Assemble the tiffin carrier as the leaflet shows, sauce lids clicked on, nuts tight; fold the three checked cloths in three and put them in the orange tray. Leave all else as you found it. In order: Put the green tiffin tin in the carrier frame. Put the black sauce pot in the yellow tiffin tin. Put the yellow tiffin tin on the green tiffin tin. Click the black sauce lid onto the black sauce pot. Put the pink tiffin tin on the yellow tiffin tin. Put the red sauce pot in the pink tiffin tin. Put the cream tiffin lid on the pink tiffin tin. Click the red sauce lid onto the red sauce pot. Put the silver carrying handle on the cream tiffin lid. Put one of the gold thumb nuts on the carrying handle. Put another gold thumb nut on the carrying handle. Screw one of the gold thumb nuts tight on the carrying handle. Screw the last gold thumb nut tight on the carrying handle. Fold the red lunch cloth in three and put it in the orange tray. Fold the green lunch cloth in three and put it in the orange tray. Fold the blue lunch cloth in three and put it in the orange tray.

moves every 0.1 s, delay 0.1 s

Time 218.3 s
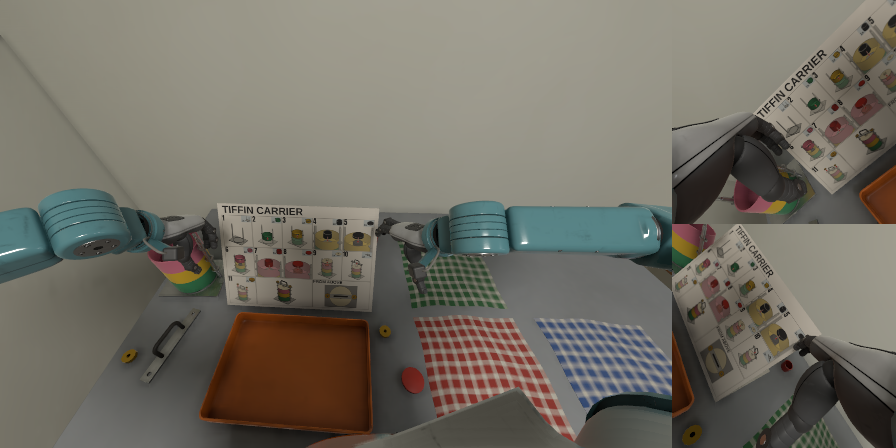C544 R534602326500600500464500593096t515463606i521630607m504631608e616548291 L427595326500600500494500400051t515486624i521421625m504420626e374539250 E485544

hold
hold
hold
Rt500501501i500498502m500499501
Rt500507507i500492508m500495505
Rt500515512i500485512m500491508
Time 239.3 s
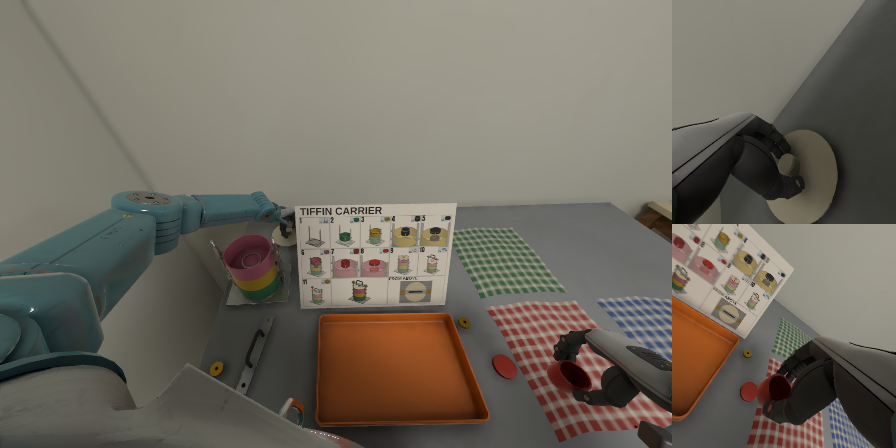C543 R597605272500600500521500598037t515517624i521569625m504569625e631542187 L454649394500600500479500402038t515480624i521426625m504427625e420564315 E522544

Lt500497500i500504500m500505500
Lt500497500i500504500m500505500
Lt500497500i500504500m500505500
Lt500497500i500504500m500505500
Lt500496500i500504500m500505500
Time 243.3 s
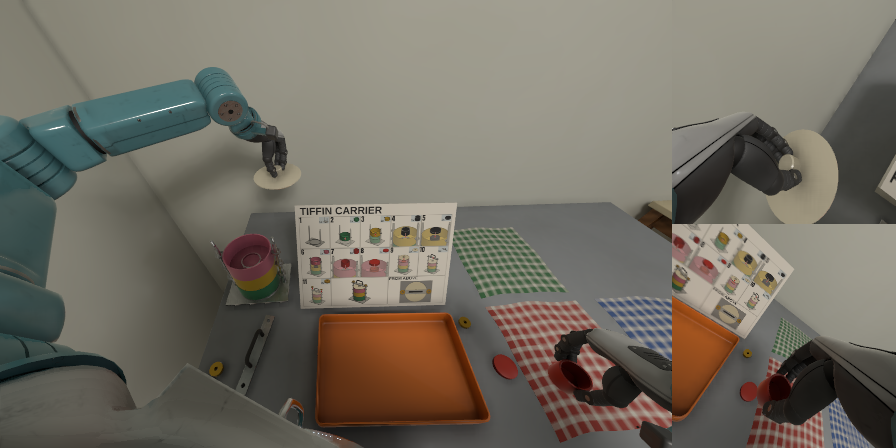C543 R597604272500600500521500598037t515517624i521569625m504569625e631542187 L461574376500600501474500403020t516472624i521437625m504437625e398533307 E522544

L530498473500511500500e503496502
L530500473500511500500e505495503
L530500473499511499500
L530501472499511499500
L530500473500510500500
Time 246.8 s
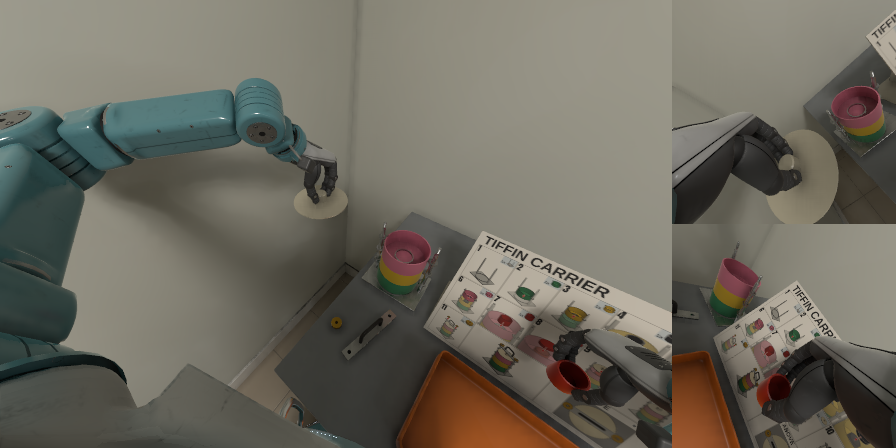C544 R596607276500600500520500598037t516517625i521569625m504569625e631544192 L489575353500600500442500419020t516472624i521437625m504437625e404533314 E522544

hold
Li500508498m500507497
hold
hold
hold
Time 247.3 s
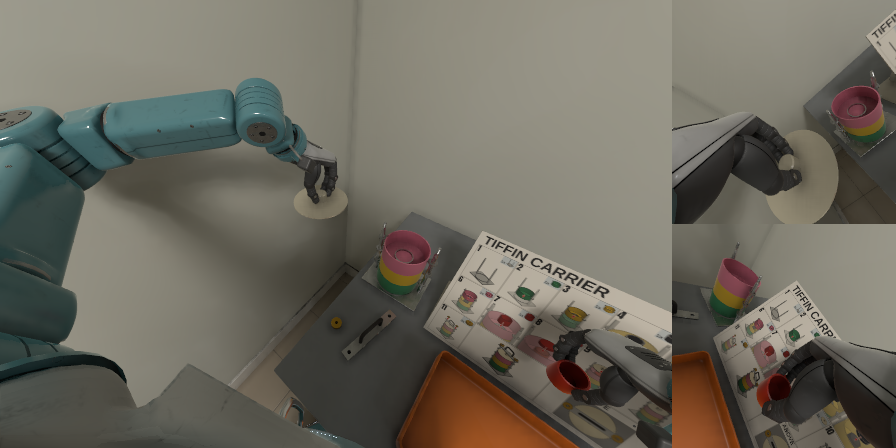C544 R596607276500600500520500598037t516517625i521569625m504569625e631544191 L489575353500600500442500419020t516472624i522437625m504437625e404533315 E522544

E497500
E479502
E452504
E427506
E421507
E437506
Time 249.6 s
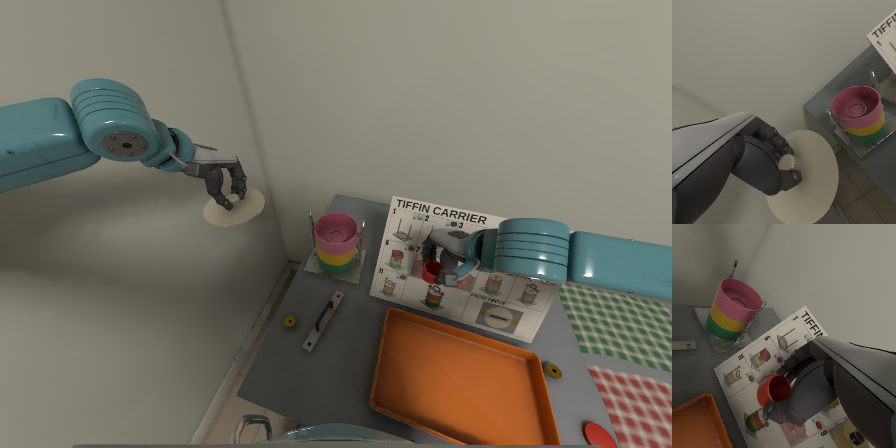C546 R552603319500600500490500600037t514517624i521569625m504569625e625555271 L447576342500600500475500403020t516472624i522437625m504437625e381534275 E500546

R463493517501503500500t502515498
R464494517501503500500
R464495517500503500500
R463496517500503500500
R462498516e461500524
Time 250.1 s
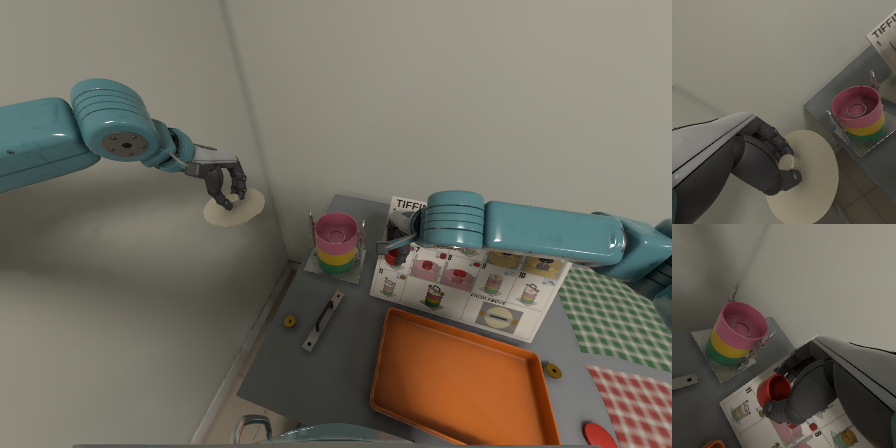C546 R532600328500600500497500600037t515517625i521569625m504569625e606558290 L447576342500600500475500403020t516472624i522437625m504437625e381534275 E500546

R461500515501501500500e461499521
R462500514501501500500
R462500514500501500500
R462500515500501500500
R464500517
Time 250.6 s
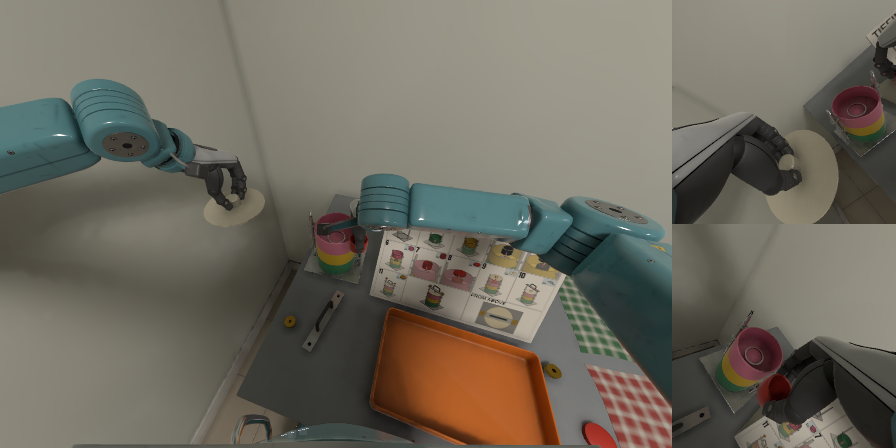C546 R512600336500600500500500600037t515517625i521569625m504569625e585558300 L447576342500600500475500403020t516472624i522437625m504437625e381534275 E500546

R472501524501501501500
R483503532
R495504538e487495503
R503506539e492494503
R505512531
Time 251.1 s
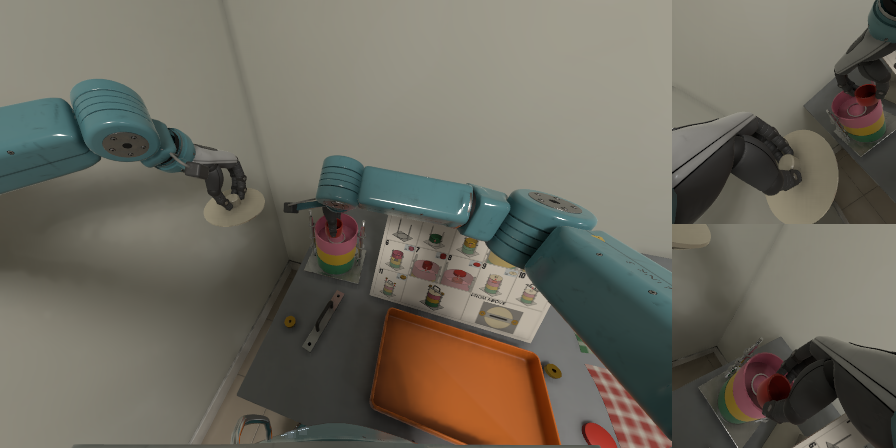C546 R500601350500600500501500600037t515517625i521569625m504569625e570557304 L447576342500600500475500403020t516472624i522437625m504437625e382534275 E500546

R504517521
R503518511
R502515503
R501509500
hold
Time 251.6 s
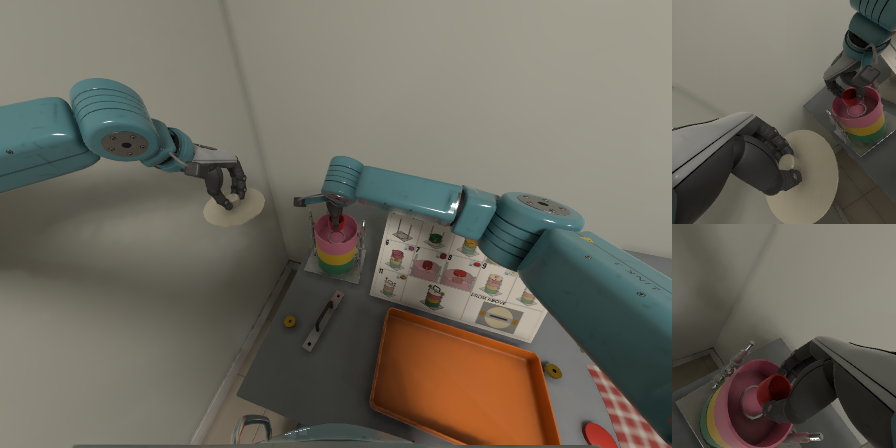C546 R501608360500600500501500600037t515517625i521569625m504569625e568559303 L447576342500600500475500403020t516472624i522437625m504437625e381533275 E500546

hold
hold
R500503500
R500506500
R500510500
R500513500 Lt501485496m500508496
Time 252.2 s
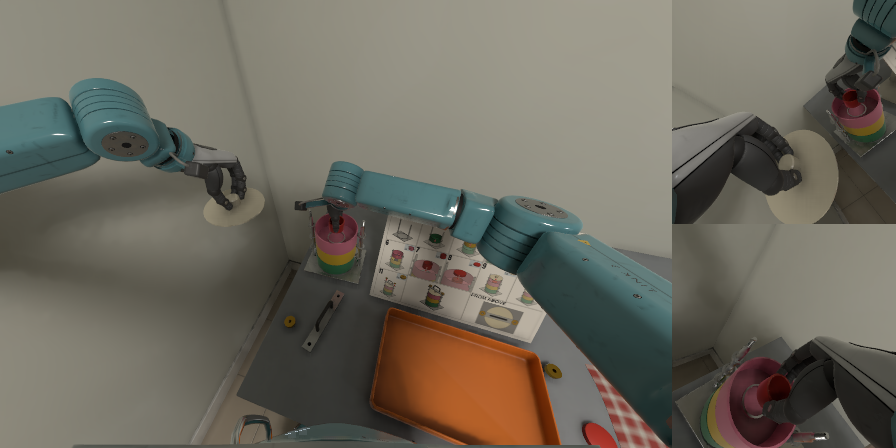C546 R501610360500600500501500600037t515517625i521569625m504569625e568560303 L447576342500600500475500403020t516472624i522437625m504437625e381533275 E500546

R500514500
R500514501
R500512500
R500508500
R500504500
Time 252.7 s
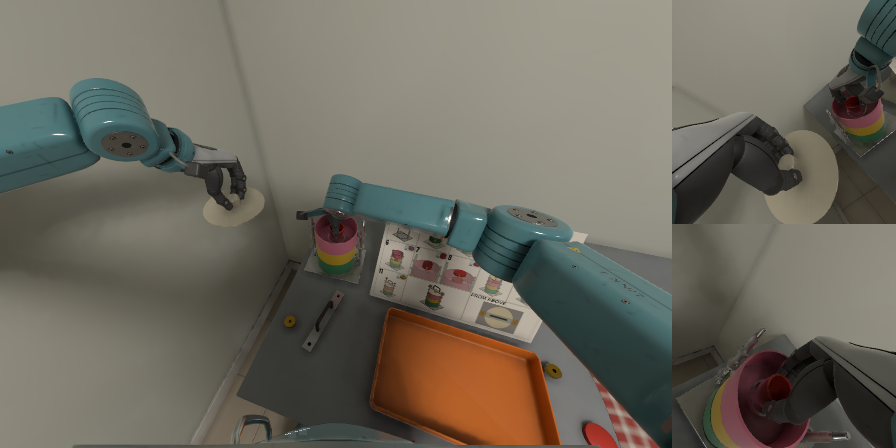C546 R501617360500600500501500600037t515517625i521569625m504569625e567564302 L447576342500600500475500403020t516472624i522437625m503438625e381533275 E500546

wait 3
R500500500
hold
R500501500
R500502500
R500503500t502515497
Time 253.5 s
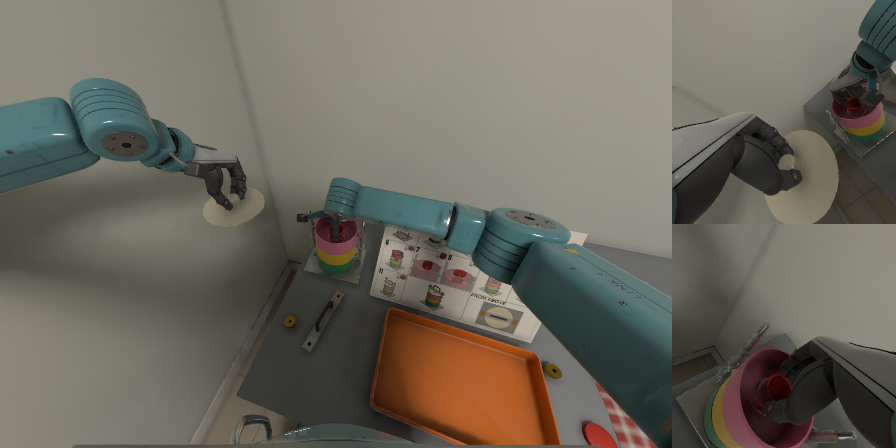C546 R501618360500600500501500600037t515517625i521569625m504569625e567565302 L447576342500600500475500403020t516472624i522437625m503438625e381533275 E500546

R500503500
R500502500
R500502500
R500503500
R500503500
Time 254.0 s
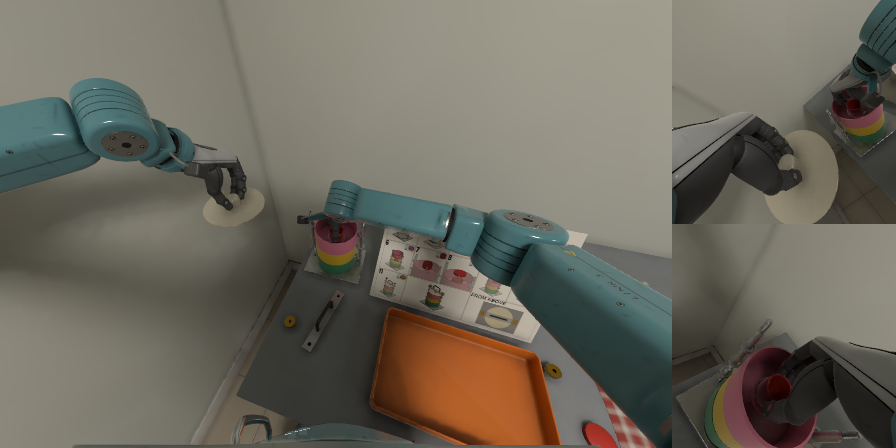C546 R501620360500600500501500600037t516517624i521569625m504569625e567565302 L447576342500600500475500403020t516472624i522437625m503438625e381533275 E500546

R500503500
hold
R500502500
R500503500
R500504499
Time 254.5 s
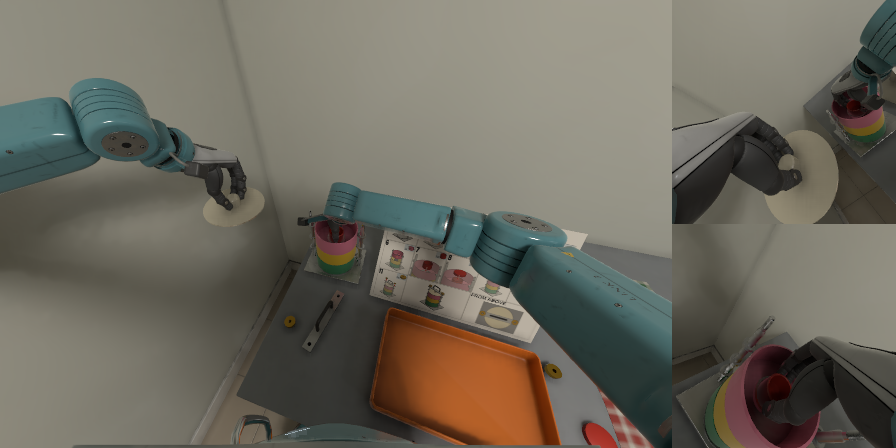C546 R501621360500600501501499600037t516517624i521569625m504569625e567566301 L447576342500600500475500403020t516472624i522437625m503438625e381533275 E500546

R500500500
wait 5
Rt500514498i499492498
Rt500507499i500496499m500497499
Rt500499500i501500500m500501500
Ri500501500
Rt500499500i500502500m500502500
Rt500498500i499502500m500502500
Rt500497500i500503500m500504500
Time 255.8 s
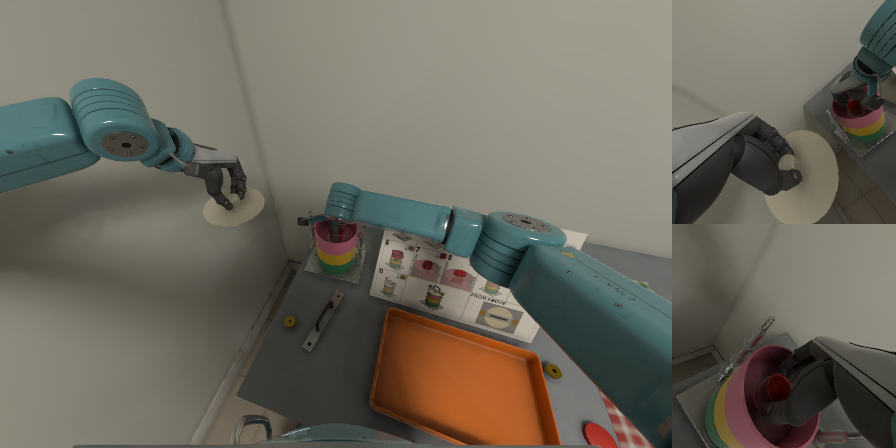C546 R501621360500600500501500600041t516515624i521571625m504571625e566566301 L447576342500600500475500403020t516472624i522437625m503438625e381533275 E500546

Rt500495500i500508500m500508500
Rt499498500
Rt499501500m500505500 Lt500485496m501507498
Rm500505500
R501500500
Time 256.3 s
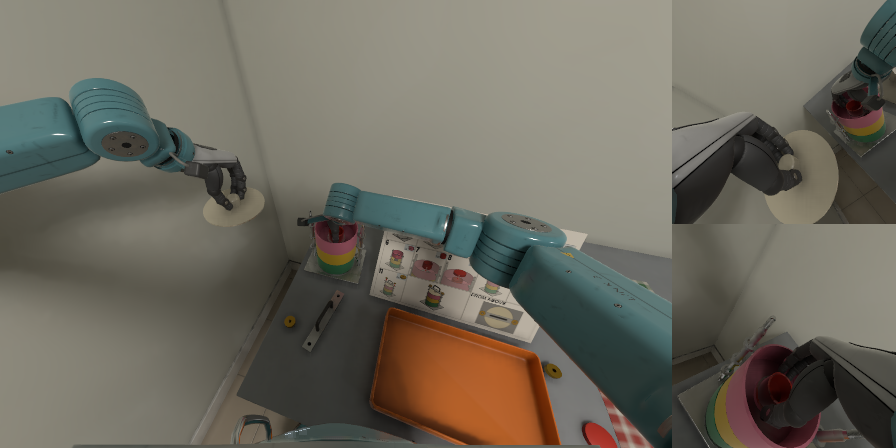C546 R501621360500600500501500600050t515512624i521579625m504577625e566566302 L447576342500600500475500403020t516472624i522437625m504438625e381534275 E500546

R501499499t500501500m500505500
hold
hold
R500499500
R500496500
R500492500m500501501
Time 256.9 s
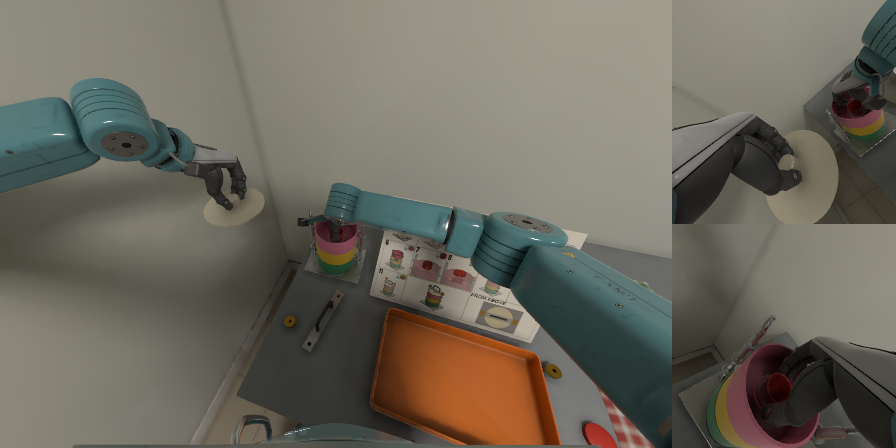C546 R501621360500600501501499600051t515514624i521579625m504581625e567566301 L447576342500600500475500403020t516472624i522437625m504437625e381533275 E500546

R500488500m500499500
R500484500m500498500
R500482500
R500482500
R500482500
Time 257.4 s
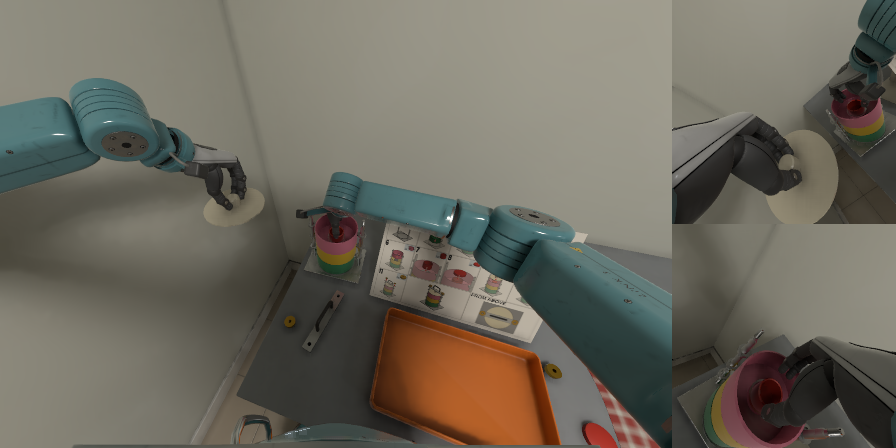C546 R501613360500600501501499600051t515514624i521579625m504580625e568563303 L447576342500600500475500403020t516472624i522437625m504437625e381533275 E500546

R500483500
R499486500
R500490500
R500494500
R500498500
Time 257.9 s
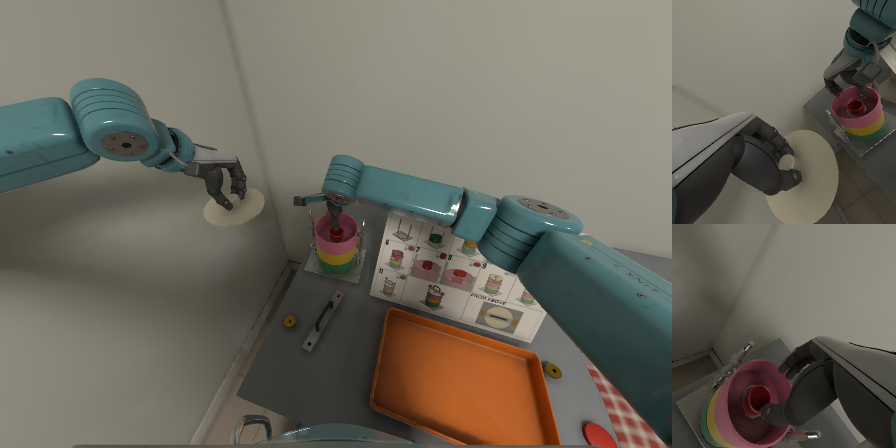C546 R501606360500600501501499600051t515514624i521579625m504580625e568560303 L447576342500600500475500403020t516472624i522437625m504437625e381533275 E500546

hold
hold
R500494498t500494500i500506500m500505500
R500487495499501499500t500493500i500508500m500507500
R500484486e504490502
R500486476500501500500i500503500
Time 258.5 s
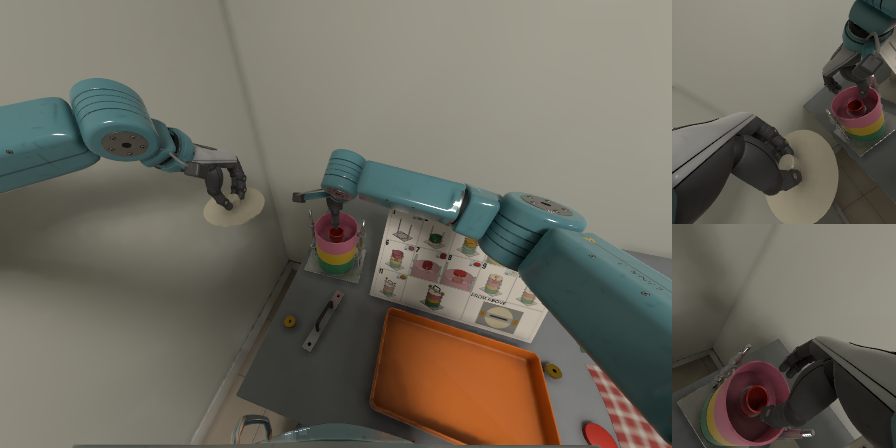C546 R501603359500600500502500600059t515510624i521584626m504584625e568559304 L447576342500600500475500403020t516472624i522437625m504437625e381533275 E500546

R503493465500502500500
R506501457499503500500
R510509456499503500500
R514514459500503500500e517511494
R520521464499504499500
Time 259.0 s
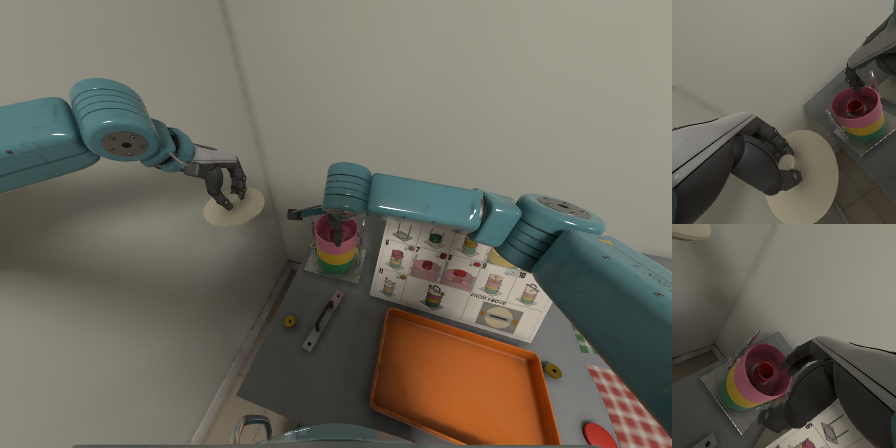C546 R504601340500600500505500600065t515507624i521587625m504587625e575560302 L447576342500600500475500403020t516472624i522437625m504437625e381534275 E500546

R524526469499505499500
R526529473499505500500
R527530475500504500500
R528530475500504500500
R528529475499504500500
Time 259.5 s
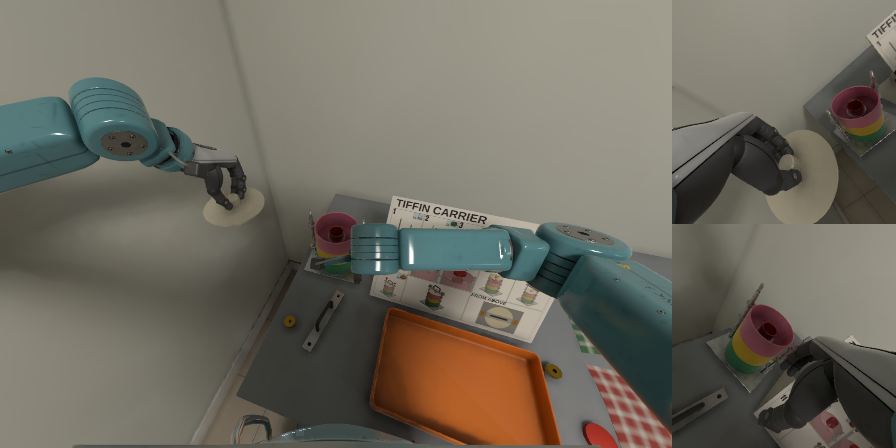C546 R516614324500600500513500599065t515507624i521587625m504587625e586568296 L447575342500600500475500403020t516472624i522437625m504437625e381533275 E500546

R530526476499504500500e526509482
R533523477500504499500e528505481 Lm501508496
R537518478500504499500e532503478
R540514479500504500500e535500474
R541511480499504500500e536495473
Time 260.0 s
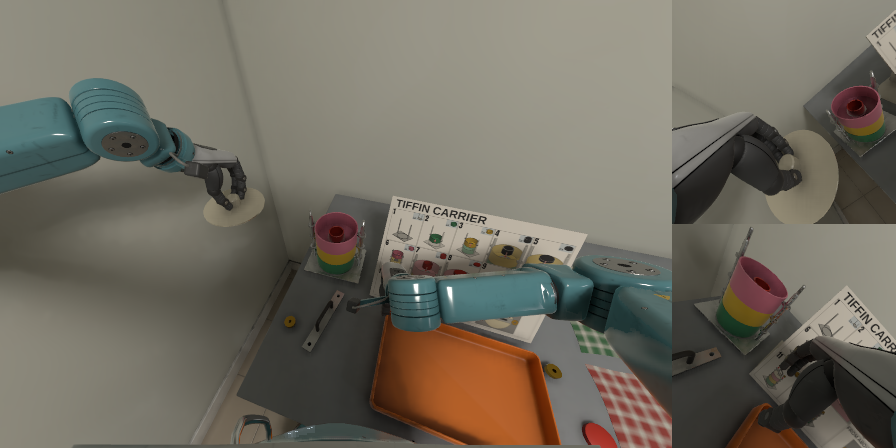C546 R533627312500600500520500598065t515507624i521587625m504587625e601574286 L447576342500600500475500403020t516472624i522437625m504438625e381534275 E500546

R542509481499504500500e535491471
R542509482500504500500e535489468
R543509482500504500500e533487465
R543509481500503499500e531484464
R542508481500503499500
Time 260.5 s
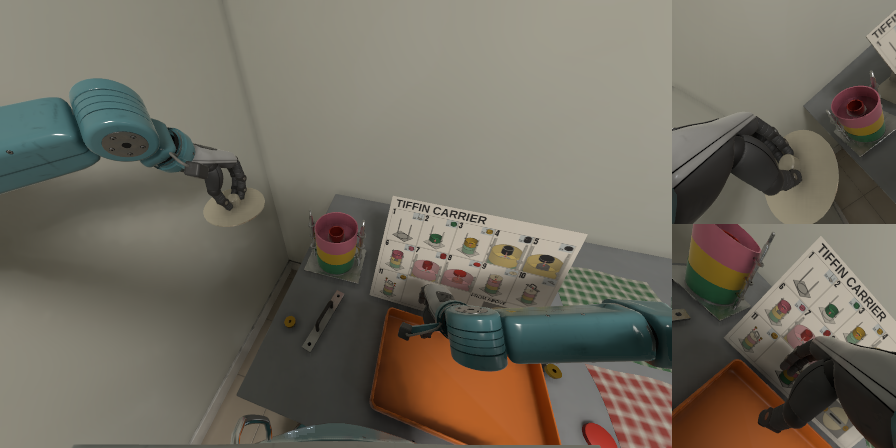C546 R555632302500600500528500596065t515507624i521587625m504587625e620569270 L447576342500600500475500403020t516472624i522437625m504438625e381534275 E500546

R542507481500504500500
R542506480500504500500
R542505478500505500500
R541503477500506500500
R541502476500507500500
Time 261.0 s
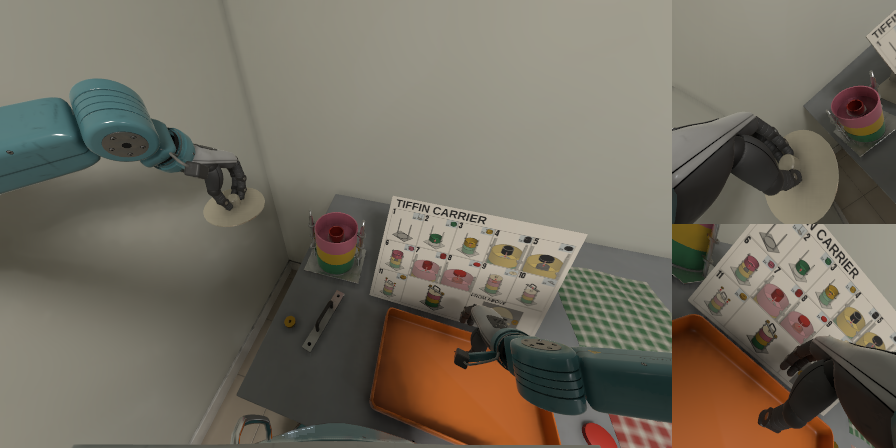C546 R578636292500600500534500594065t515507624i521587625m504587625e633558249 L447576342500600500475500403020t516472624i522437625m504438625e381534275 E500546

R540501476500507500500
R540501476499506500500
R541502476499506500500
R541502476500507499500
R540501476500507499500e498475472
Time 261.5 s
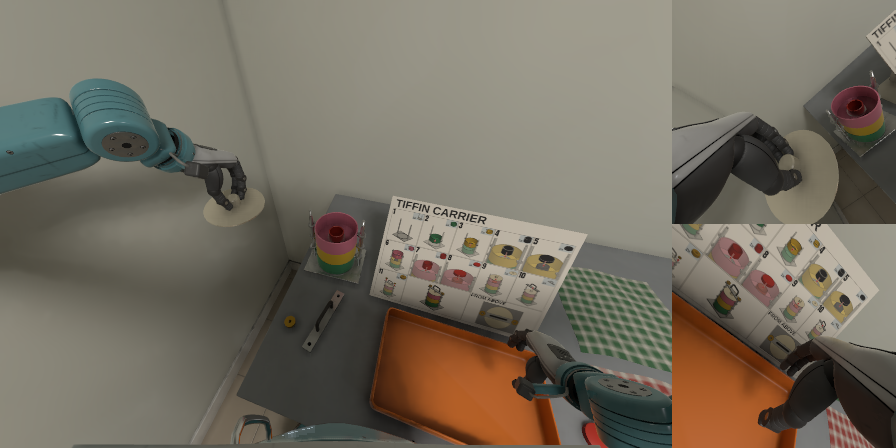C546 R599637279500600499545501589065t515507624i521587625m504587625e638542230 L447576342500600500475500403020t516472624i522437625m504438625e381534275 E500546

R540501475500507500500
R540502475500508500500
R538504473500508500500
R535507472500506500500
R530509472500505500500
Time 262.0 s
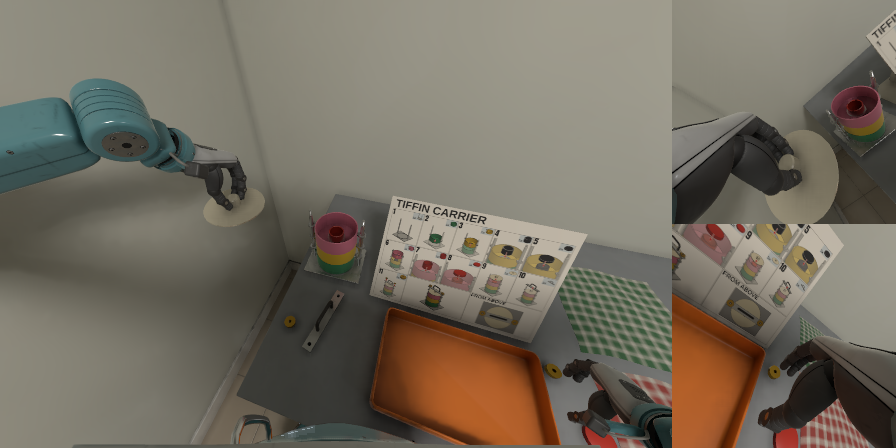C546 R620638266500600500557500582065t515507624i521587625m504587625e636530217 L447576342500600500475500403020t516472624i522437625m504438625e381534275 E500546

R524509474500504500500
R517508480500504500500
R512506486
R506503493500502500500
hold
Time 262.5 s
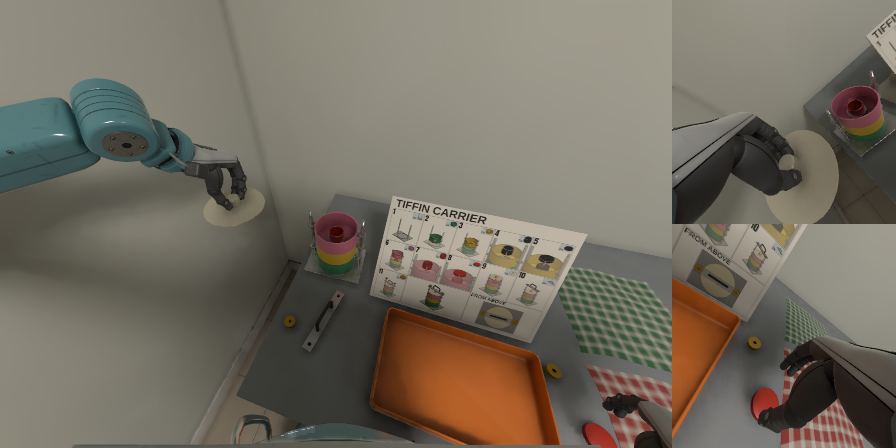C546 R632642254500600500562500578065t515507624i521587625m504587625e635527213 L447576342500600500475500403020t516472624i522437625m504438625e381534275 E500546

hold
hold
R500500500
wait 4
R502510498500493500500
R503520496500488500500
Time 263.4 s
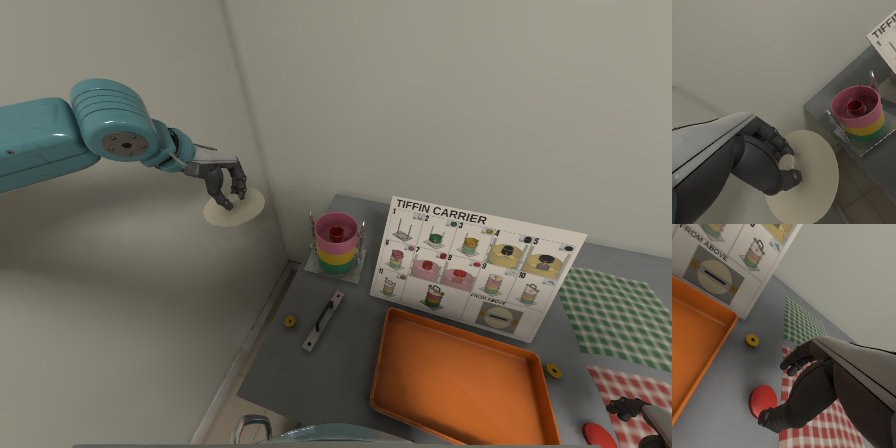C546 R633642253500600500562500578065t515507624i521587625m504587625e635527213 L447576342500600500475500403020t516472624i522437625m504438625e381534275 E500546

R503525496500489500500
R502524497500493500500
R501515499
hold
hold
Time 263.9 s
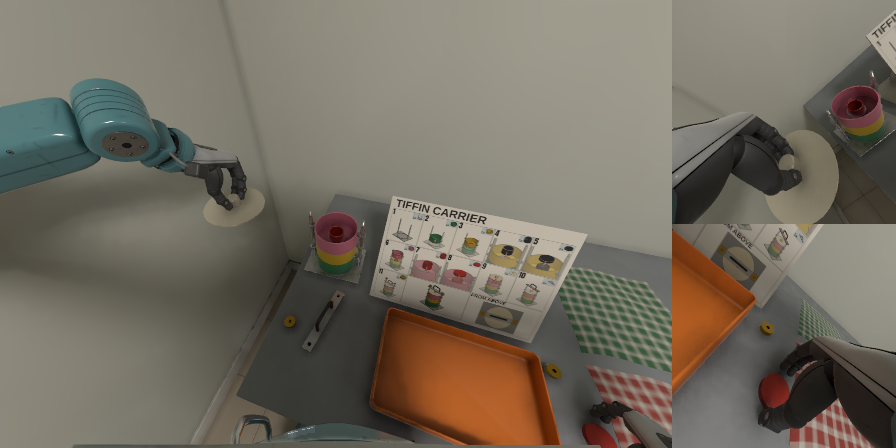C546 R634653252500600500551500586065t515507624i521587625m504587625e637536219 L447576342500600500475500403020t516472624i522437625m504438625e381534275 E500546

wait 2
R500501500
hold
R500502499e501501507
R500503500
R500503500
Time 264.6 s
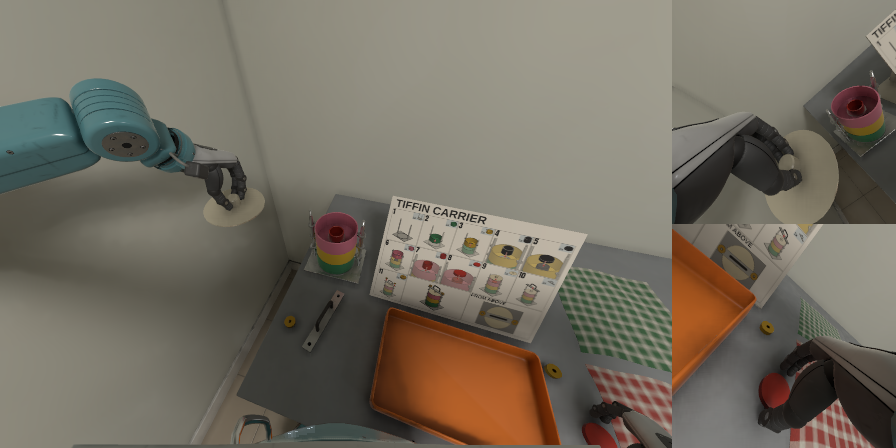C546 R634653252500600500551500586065t515507624i521587626m504587625e637536222 L447576342500600500475500403020t516472624i522437625m504438625e381534275 E500546

R500502500
R500502500
R500502500
R500502500
R500500500
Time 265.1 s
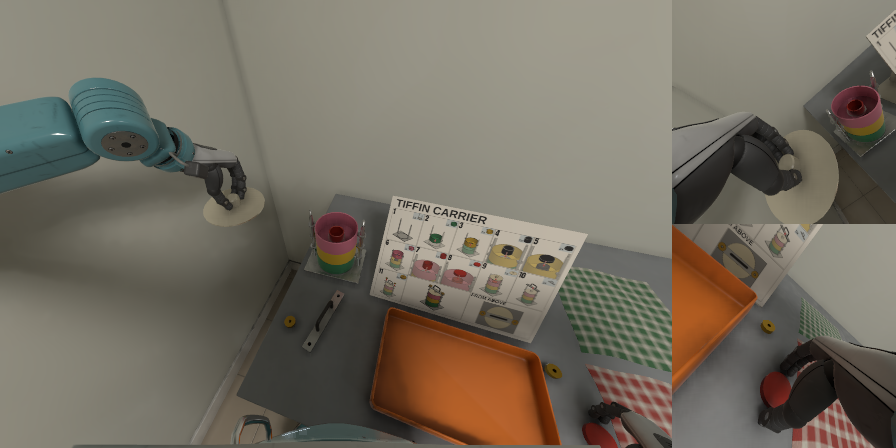C546 R634654252500600500551500586065t515507624i521587626m504587625e637537222 L447576342500600500475500403020t516472624i522437625m504438625e382533275 E500546

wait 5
Rt500505500i500497500m500496500
Rt500506500i500495500m500495500
Rm500495500
Rt500505500i500495500m500495500
Rt500504500i500495500m500495500
